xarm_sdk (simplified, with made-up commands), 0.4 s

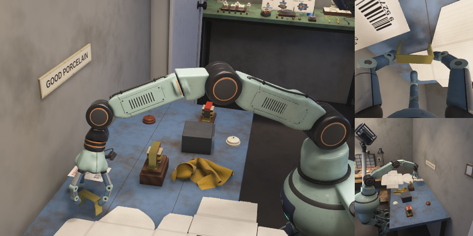R 684 157 869, 19 27 -95, -44 88 16, 65, tips 0 -46 147, 39 27 146, -24 14 144. Base. Camera 470 1128 1642, -4 -89 -46, -100 3 3
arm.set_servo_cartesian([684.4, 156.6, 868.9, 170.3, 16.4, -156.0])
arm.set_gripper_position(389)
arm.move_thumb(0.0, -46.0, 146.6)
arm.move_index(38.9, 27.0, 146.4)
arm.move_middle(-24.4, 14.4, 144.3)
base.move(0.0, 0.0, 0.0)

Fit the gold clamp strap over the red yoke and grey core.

arm.set_servo_cartesian([664.2, 124.6, 963.0, 170.4, 16.5, -159.4])
arm.set_gripper_position(300)
arm.move_thumb(0.0, -35.8, 145.3)
arm.move_index(29.9, 13.0, 144.4)
arm.move_middle(-24.0, 14.3, 144.1)
base.move(-0.2, -0.2, 0.0)
